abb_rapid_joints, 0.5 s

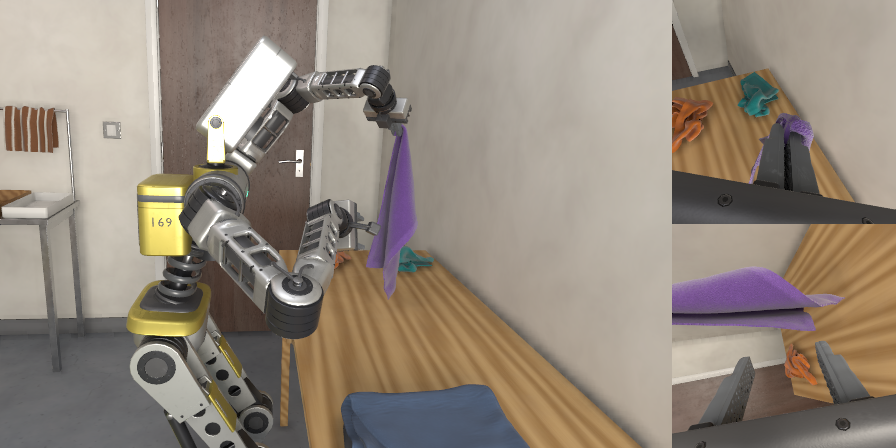R joints 57 55 -56 141 -127 44 -73, 386 -28 1046, 50 78 -37, 1 -43 -90, 60. L joints 145 7 -119 73 92 -107 98, 507 160 1285, 47 67 -58, 82 -57 0, 3. Torso joints 377. Base. Camera 167 -1209 1363, 13 96 -24, 99 -12 5
T_ROB_R: MoveAbsJ [56.8,55.4,-56.5,141.0,-127.5,44.3,-73.1], vmax, fine, tool0;
T_ROB_R: g_MoveTo 59.6;
T_ROB_L: MoveAbsJ [145.1,7.2,-118.5,72.7,92.2,-106.8,97.5], vmax, fine, tool0;
T_ROB_L: g_MoveTo 3.0;
Set_torso [377.3];
Set_base [0.0,0.0,0.0];

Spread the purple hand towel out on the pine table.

T_ROB_R: MoveAbsJ [53.6,47.7,-52.1,140.5,-130.7,50.1,-53.4], vmax, fine, tool0;
T_ROB_L: MoveAbsJ [144.5,5.7,-119.1,70.4,92.2,-108.5,98.0], vmax, fine, tool0;
T_ROB_L: g_MoveTo 1.1;
Set_base [-0.1,0.0,0.0];
